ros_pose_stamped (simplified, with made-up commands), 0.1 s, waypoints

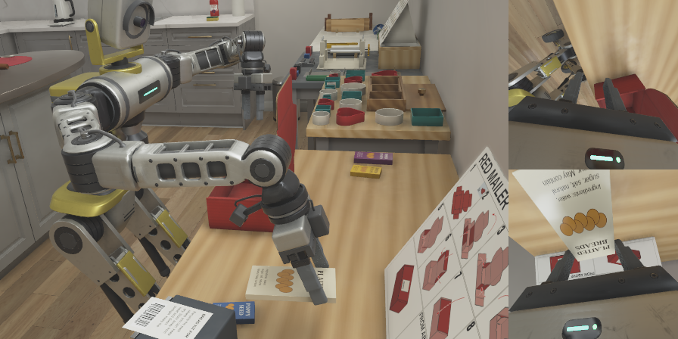R 596 -462 114, 35 3 -94, -9 100 0, 75. L 311 229 151, 1 -20 -98, 89 -44 10, 39. Base. Camera 678 -1076 570, -25 88 -40, 97 25 -5
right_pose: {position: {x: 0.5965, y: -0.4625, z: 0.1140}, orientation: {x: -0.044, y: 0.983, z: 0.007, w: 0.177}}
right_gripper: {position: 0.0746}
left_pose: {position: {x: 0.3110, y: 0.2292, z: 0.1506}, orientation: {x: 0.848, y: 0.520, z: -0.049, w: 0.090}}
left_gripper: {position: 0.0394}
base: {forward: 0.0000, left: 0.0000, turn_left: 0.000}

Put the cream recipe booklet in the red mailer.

right_pose: {position: {x: 0.5559, y: -0.4353, z: 0.1186}, orientation: {x: -0.115, y: 0.977, z: 0.020, w: 0.177}}
right_gripper: {position: 0.0693}
left_pose: {position: {x: 0.3107, y: 0.2293, z: 0.1507}, orientation: {x: 0.848, y: 0.520, z: -0.048, w: 0.091}}
base: {forward: 0.0000, left: 0.0001, turn_left: 0.000}
